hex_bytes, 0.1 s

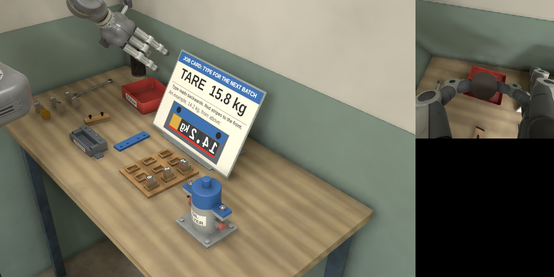R -229 626 1448, 42 77 48, 75 -1 -66, 44, tips 0 -37 160, 30 102 173, 0 30 160, -30 97 176. Base. Camera 818, 0 56 83, 100 0 0

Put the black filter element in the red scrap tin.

8187C18868117FE7E5CFF800800800800800800800800800800800800800800800
